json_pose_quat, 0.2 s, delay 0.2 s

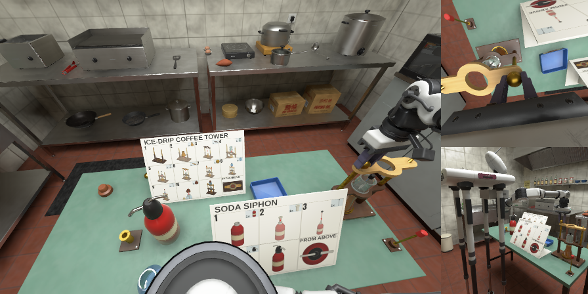R 515 -486 1075, 0 0 -100, -5 100 0, 28. Base. Head -7 46. Camera 250 -9 1475, 69 -9 -72, -12 -99 0
{"arm": {"position": [0.515, -0.486, 1.075], "rotation": [0.000, 0.025, -1.000, 0.001], "gripper": 0.028}, "base": [0.000, 0.000, 0.000], "head": [-0.122, 0.799]}

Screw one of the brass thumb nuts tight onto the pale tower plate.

{"arm": {"position": [0.514, -0.487, 1.074], "rotation": [0.000, -0.018, -1.000, 0.001], "gripper": 0.043}, "head": [-0.124, 0.798]}
